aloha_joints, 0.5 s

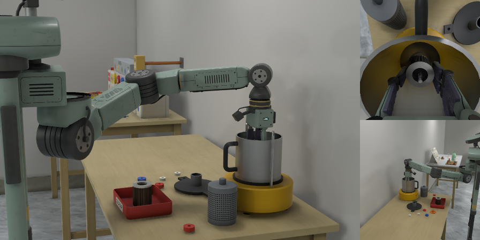R joints -50 104 87 79 77 95 149, 803 100 158, 0 0 -100, -3 100 0, 56. Torso joints 612. Base. Camera 153 -1314 557, 27 95 -19, 96 -27 0
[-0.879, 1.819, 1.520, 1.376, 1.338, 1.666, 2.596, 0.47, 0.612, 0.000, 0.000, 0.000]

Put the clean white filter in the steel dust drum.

[-0.883, 1.811, 1.526, 1.387, 1.344, 1.656, 2.592, 0.58, 0.612, 0.000, 0.000, 0.000]
